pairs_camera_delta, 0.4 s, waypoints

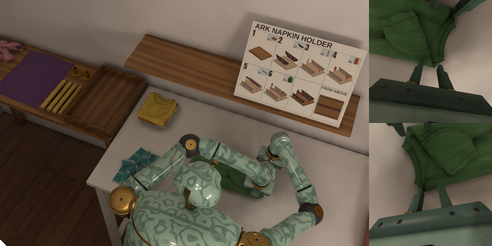R 343 200 1899, -18 59 79, -91 -40 10, 34. L 293 290 1827, 0 49 87, 93 33 -19, 34. Base. Camera 1648, 1 -62 -78

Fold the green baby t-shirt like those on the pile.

R: position x=+0 y=+4 z=+4 | L: position x=+0 y=+3 z=+5 rotation rx=+0.1 ry=+0.3 rz=-0.3 | base forward=+0 left=+0 turn_left=+0.0
